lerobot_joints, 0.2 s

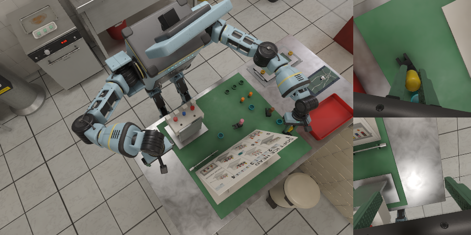R joints 139 55 -92 95 -73 107 -137, 482 -329 278, 0 0 -100, 0 -100 0, 110. L joints 111 27 -92 38 99 -73 -30, 713 306 63, 20 -17 -96, -64 -77 0, 20. Torso joints 439. Base. Camera 709 -338 1180, -34 17 -93, 57 82 -6
{"right_j1.pos": 138.8, "right_j2.pos": 54.7, "right_j3.pos": -92.4, "right_j4.pos": 95.4, "right_j5.pos": -72.9, "right_j6.pos": 107.0, "right_j7.pos": -137.0, "right_grip.pos": 100, "left_j1.pos": 110.8, "left_j2.pos": 26.5, "left_j3.pos": -92.2, "left_j4.pos": 38.1, "left_j5.pos": 98.9, "left_j6.pos": -73.1, "left_j7.pos": -29.7, "left_grip.pos": 18, "t1.pos": 439.2, "forward.pos": 0.0, "left.pos": 0.0, "turn_left.pos": 0.0}

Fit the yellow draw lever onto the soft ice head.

{"right_j1.pos": 138.8, "right_j2.pos": 54.8, "right_j3.pos": -92.4, "right_j4.pos": 95.5, "right_j5.pos": -72.9, "right_j6.pos": 107.0, "right_j7.pos": -137.0, "right_grip.pos": 100, "left_j1.pos": 115.3, "left_j2.pos": 31.0, "left_j3.pos": -95.0, "left_j4.pos": 49.9, "left_j5.pos": 99.9, "left_j6.pos": -74.2, "left_j7.pos": -22.4, "left_grip.pos": 0, "t1.pos": 439.4, "forward.pos": 0.1, "left.pos": 0.0, "turn_left.pos": 0.0}
